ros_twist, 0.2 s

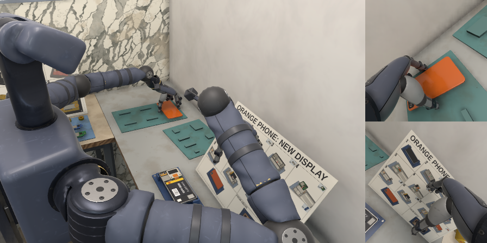R 475 -181 237, 0 0 -100, 100 0 0, 96, tips 15 -12 123, 21 106 124, 4 106 125, -13 107 122, -28 104 102. L 706 415 18, 2 -1 -100, -97 25 -2, 86, tips 14 5 125, 23 -94 128, 6 -98 125, -10 -40 66, -21 -39 60. Base. Camera -48 -591 749, 54 65 -54, 78 -63 2

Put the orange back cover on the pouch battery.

right_twist: {linear: {x: 0.000, y: 0.000, z: 0.000}, angular: {x: 0.00, y: 0.00, z: 0.00}}
right_gripper: {position: 0.096}
right_thumb: {thumb_x: 0.000, thumb_y: 0.000, thumb_z: 0.000}
right_index: {index_x: 0.000, index_y: 0.000, index_z: 0.000}
right_middle: {middle_x: 0.000, middle_y: 0.000, middle_z: 0.000}
right_ring: {ring_x: 0.000, ring_y: 0.000, ring_z: 0.000}
right_little: {little_x: 0.000, little_y: 0.000, little_z: 0.000}
left_twist: {linear: {x: 0.000, y: 0.000, z: 0.000}, angular: {x: 0.00, y: 0.00, z: 0.00}}
left_gripper: {position: 0.086}
left_thumb: {thumb_x: 0.001, thumb_y: -0.021, thumb_z: 0.000}
left_index: {index_x: 0.003, index_y: 0.017, index_z: 0.000}
left_middle: {middle_x: 0.000, middle_y: 0.013, middle_z: 0.000}
left_ring: {ring_x: 0.000, ring_y: 0.000, ring_z: 0.000}
left_little: {little_x: 0.000, little_y: 0.000, little_z: 0.000}
cmd_vel: {linear: {x: 0.000, y: 0.000}, angular: {z: 0.00}}
